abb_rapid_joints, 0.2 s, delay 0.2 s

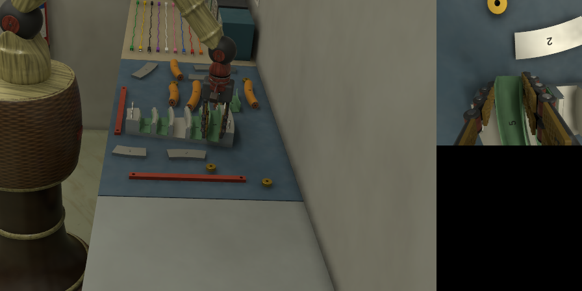R joints 9 28 28 83 6 42 -99, 645 -72 71, -1 7 -100, -100 7 1, 38. Torso joints 274. Base. Camera 641 -1599 935, 1 86 -51, 99 4 10
MoveAbsJ [8.6,27.9,27.9,82.9,6.0,42.1,-99.1], vmax, fine, tool0;
g_MoveTo 38.4;
Set_torso [273.7];
Set_base [0.0,0.0,0.0];

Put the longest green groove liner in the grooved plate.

MoveAbsJ [6.8,30.0,28.8,82.2,0.6,39.6,-93.0], vmax, fine, tool0;
g_MoveTo 28.4;
